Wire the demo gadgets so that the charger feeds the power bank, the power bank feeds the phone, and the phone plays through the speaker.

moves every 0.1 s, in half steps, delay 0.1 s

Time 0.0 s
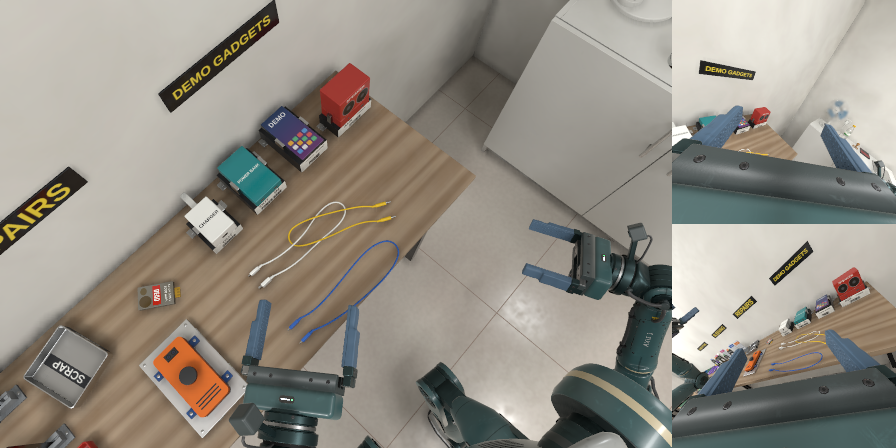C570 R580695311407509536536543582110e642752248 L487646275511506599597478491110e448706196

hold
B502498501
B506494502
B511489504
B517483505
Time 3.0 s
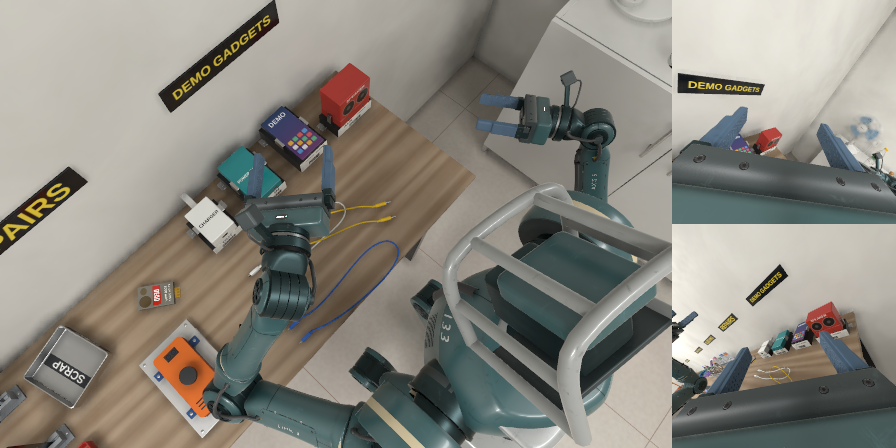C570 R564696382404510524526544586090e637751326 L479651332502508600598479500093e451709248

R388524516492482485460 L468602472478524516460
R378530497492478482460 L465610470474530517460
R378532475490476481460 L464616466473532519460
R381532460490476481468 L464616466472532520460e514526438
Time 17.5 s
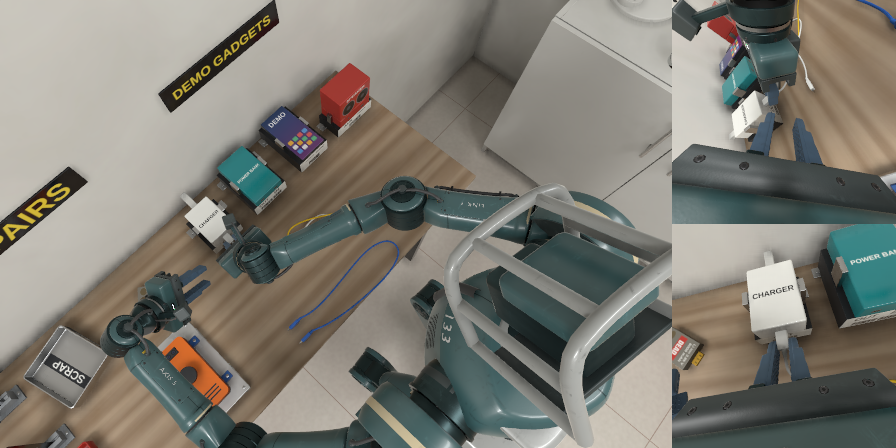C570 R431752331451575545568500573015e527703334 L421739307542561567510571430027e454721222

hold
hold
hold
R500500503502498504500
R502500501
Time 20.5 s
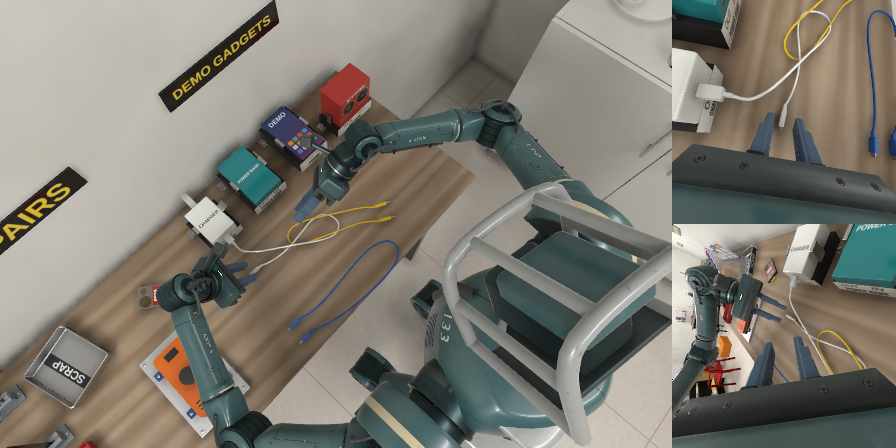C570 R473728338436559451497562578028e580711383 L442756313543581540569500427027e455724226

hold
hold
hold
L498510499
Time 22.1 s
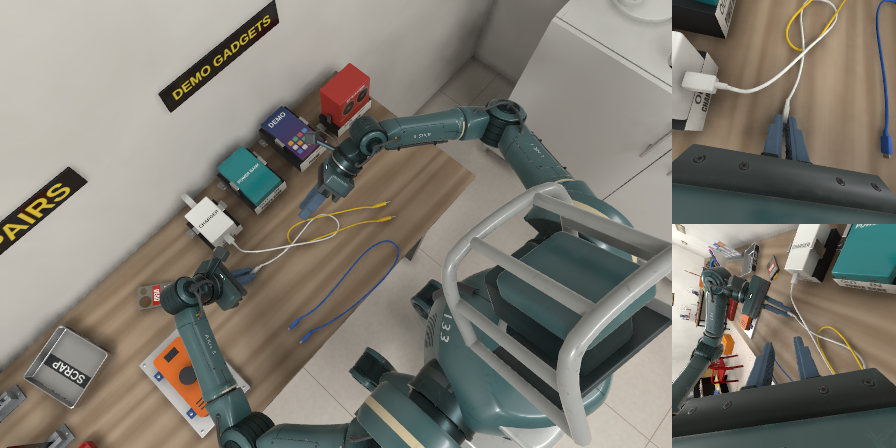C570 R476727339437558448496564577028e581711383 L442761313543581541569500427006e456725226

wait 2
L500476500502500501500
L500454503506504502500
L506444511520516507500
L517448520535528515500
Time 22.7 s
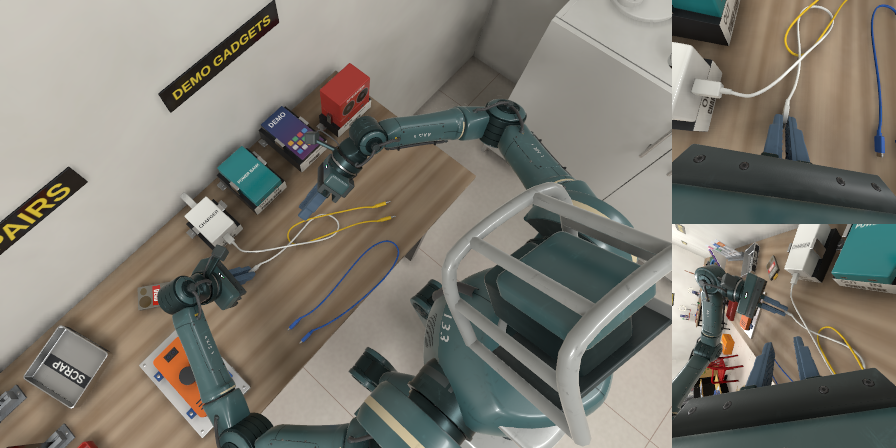C570 R476727339437558448496564577028e581711383 L442756313542580541568502427006e455724226

L524456527542532519500e509514492
L529464531544534517500
L533470535544536517500
R498502499 L535472536545536518500
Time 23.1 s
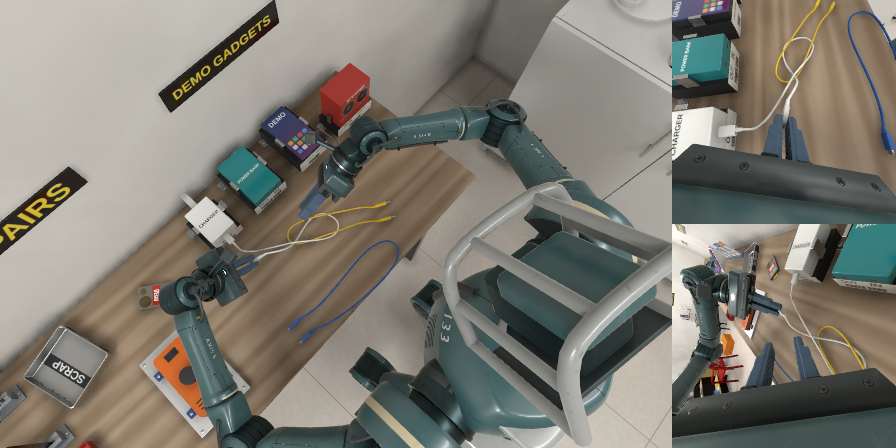C570 R476727339437558448496564577028e581711383 L447747318544573553549530418006e456726224

R491510492 L536474534545534518500
R481518486 L535474533544534517500
R475522480498498499500 L535476530541534517500
R476522482 L530478526536528516500
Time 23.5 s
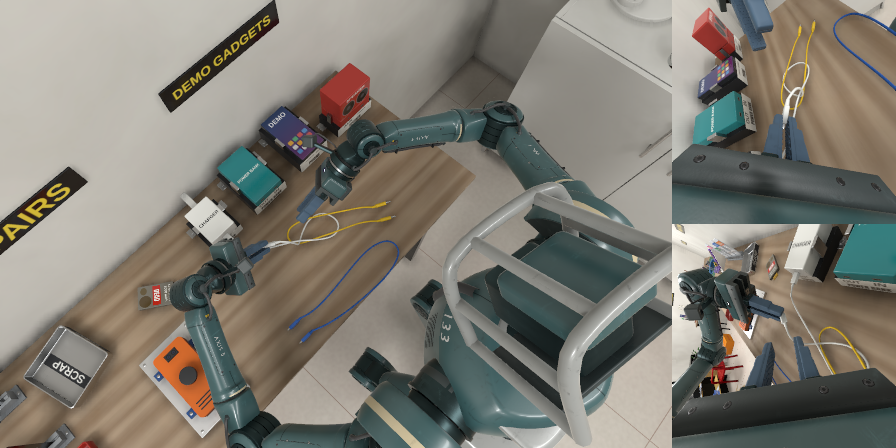C570 R474729337437558448496564577028e579712382 L454741325550560563522561424006e459729226

R480520483 L527478524528520511500
R485514487 L521480518516512506500
R492508493 L514488512
L505496504502502501500
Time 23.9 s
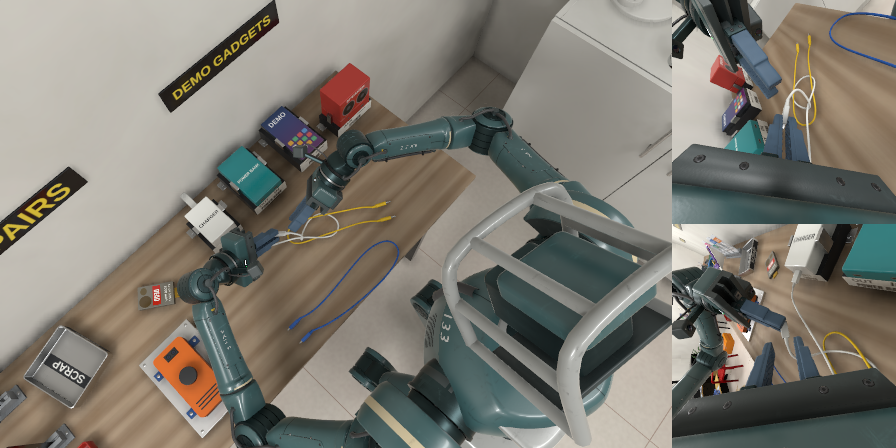C570 R469733334438558447495564577028e575714380 L460736330555552566505576436006e460732230

R500500500
hold
R498502499
R492510493501504498500
R486518488501508496500
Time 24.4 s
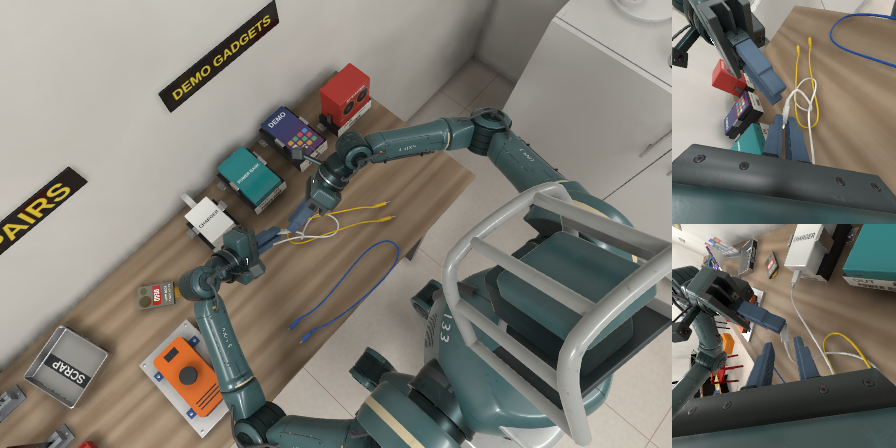C570 R469734334438558448495564577028e574714380 L460736331555551566504577436006e460731230

R483518485501506496500
R484516488
R490510494
hold
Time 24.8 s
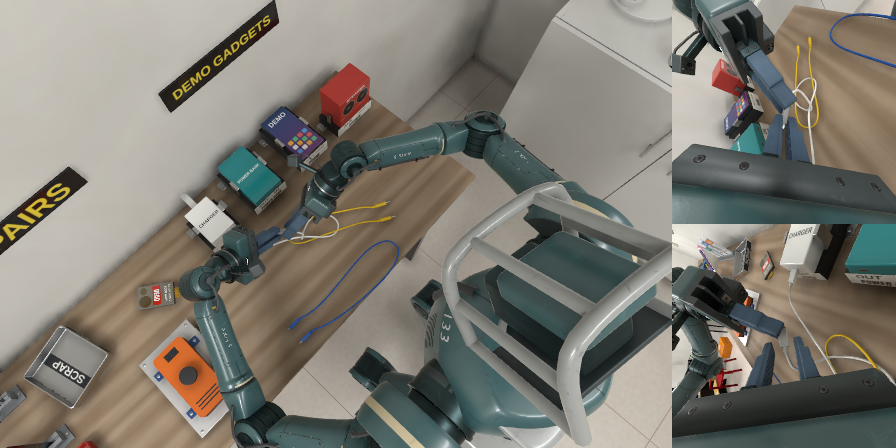C570 R466737331437560450500564577028e571715378 L460736331555551566504577436006e460731230

hold
R501500498500500500472
hold
R500500500
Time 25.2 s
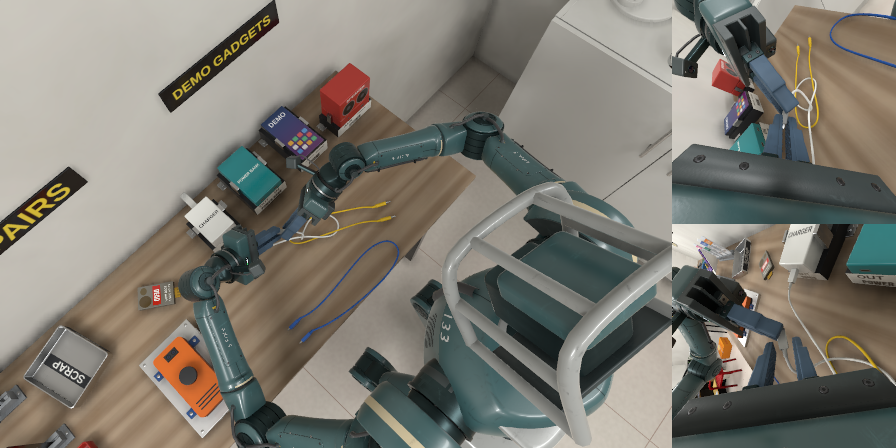C570 R465738331437560450500564577020e571715378 L460736331555551566504577436006e460731230

hold
hold
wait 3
L500500500500500500521
hold
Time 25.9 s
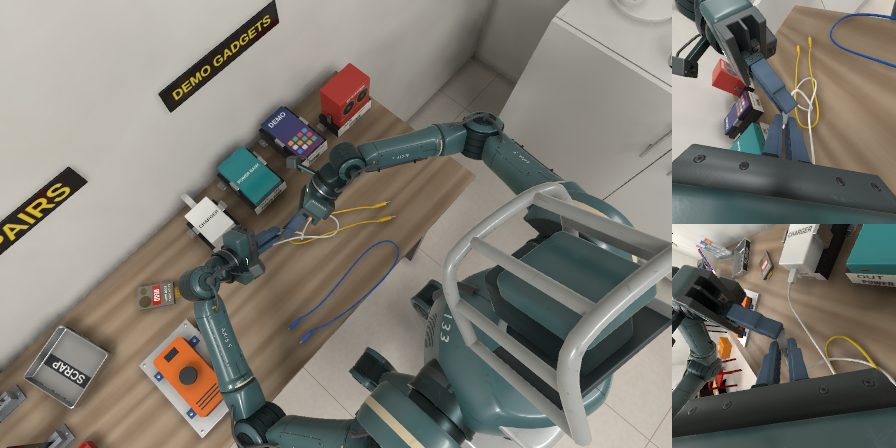C570 R465738331437560450500564577011e571715378 L460736331555551566504577436006e460731230

hold
hold
hold
hold
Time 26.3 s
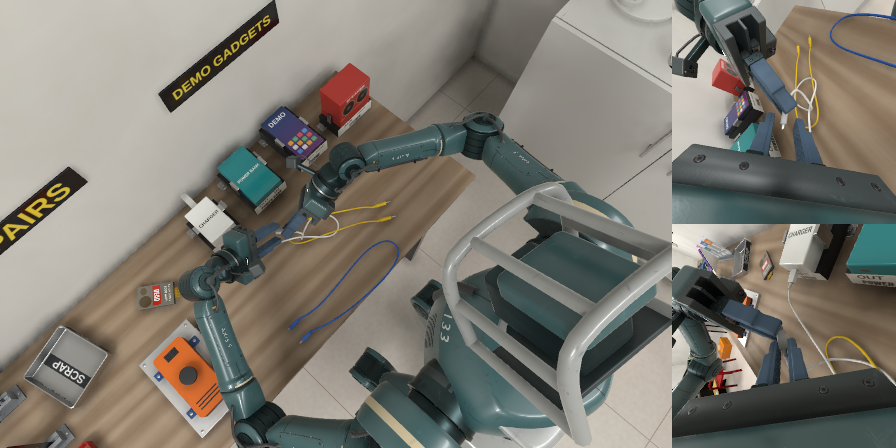C570 R465738331437560450500564577011e571715378 L460736331555551566504577436027e460731230

L495496493
L485486481
R505498507503504500500 L471486485497496503500
R516494522510510498500 L459496504493490505500
R519500536518518495500 L461512527489484506500
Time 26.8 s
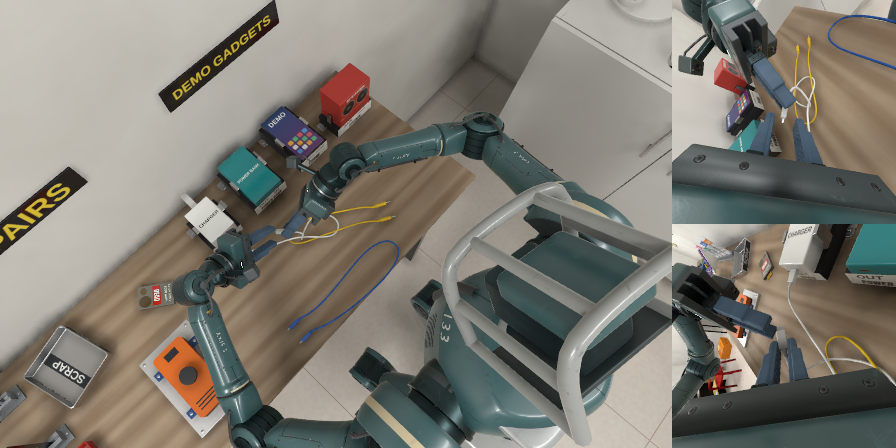C570 R465738331437560450500564577011e571715378 L458734328555552566504577436027e459730229

R516514543528530490500 L469522542488482508500
R509530545535536488500 L477524541491484508500
R501534544537540488500 L484520531493488505500
R497536543536540489500 L488512519
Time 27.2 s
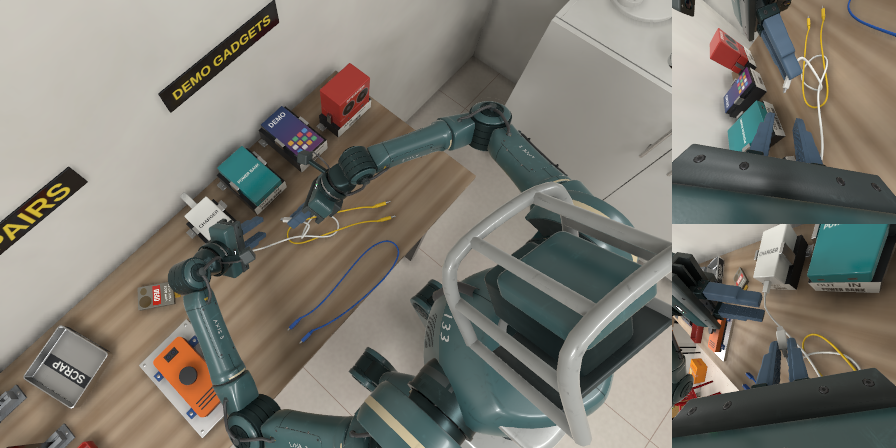C570 R469740339434571476519547586011e573710381 L450737335544560567508572431027e458727234

R497534543536540489500 L495506509499498502500
R494534543536540489500
R491530543537540488500e444496472
R487526542536538489500e441492470
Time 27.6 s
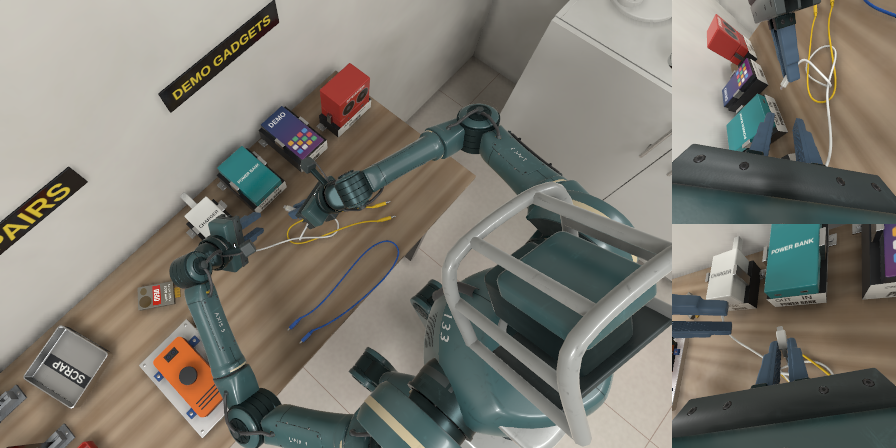C570 R468747348438578513547523585011e566709378 L449739338541561567509571430027e458727236

R483520541529532491500 L500500500
R480514535521522494500
R478504528511510496500
R484500518
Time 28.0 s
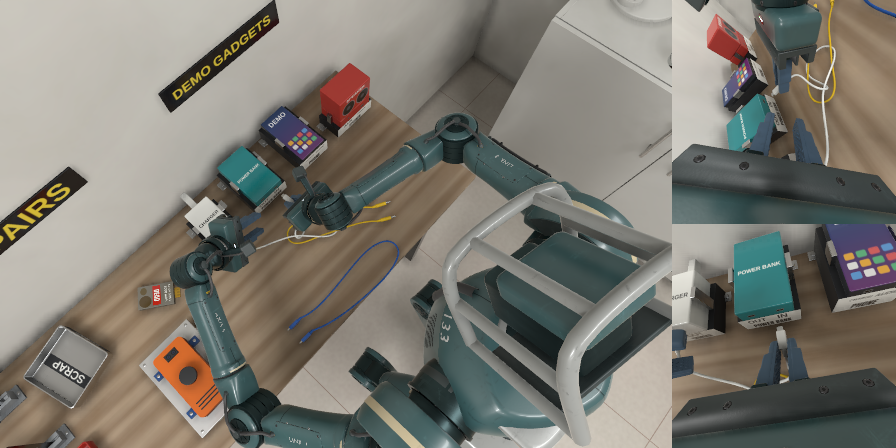C570 R465752357450575543566501575011e555708372 L449739338541561567509571430027e457727236

hold
hold
hold
hold
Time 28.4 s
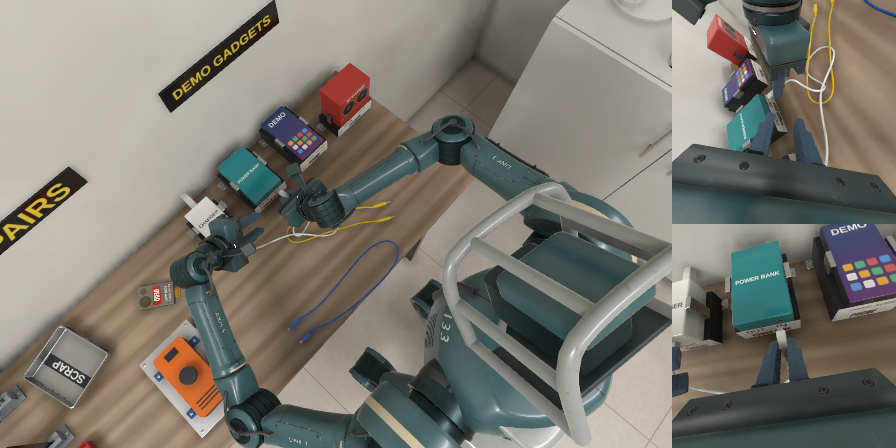C570 R463752359451575544567500574011e554708371 L449739338541561567509571430027e457727236

hold
R497502503
R496502505
R495502506
R495500506
R495500506
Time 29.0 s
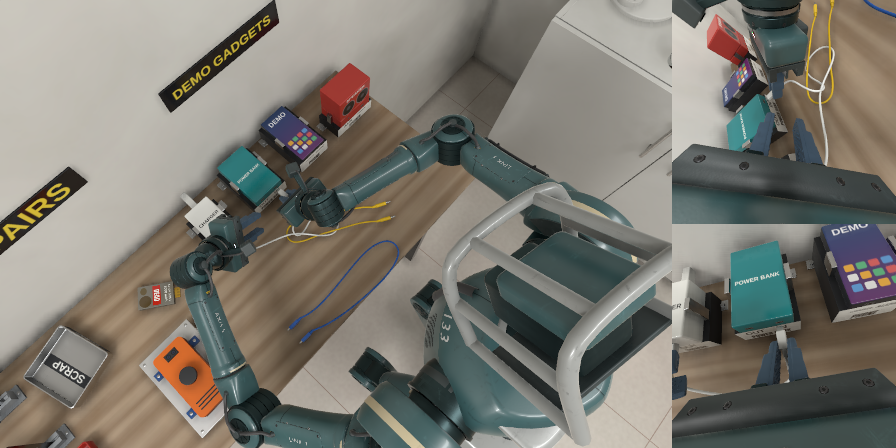C570 R462752360451575544567500574011e554708371 L449739338541561567509571430027e457727236

R492500506
R492500506
R492500506
R489500509
